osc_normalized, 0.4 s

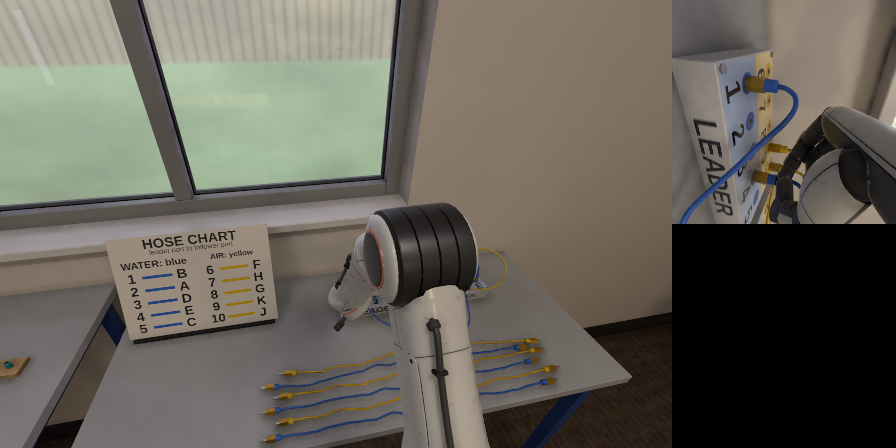R 688 -152 79, 17 -81 -57, 98 18 4, 0, tips 25 58 153, 27 73 156, 9 64 89, -14 61 79, -31 60 72. Base. Camera 26 140 775, 82 -15 -55, -18 -98 0

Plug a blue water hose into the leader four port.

[0.016, -0.005, 0.054, 0.000, 0.000, 0.000, 1.00, 0.000, -0.005, 0.009, 0.001, 0.009, 0.010, 0.000, 0.000, 0.000, 0.000, 0.000, 0.000, 0.000, 0.000, 0.000, 0.000, 0.000, 0.000]
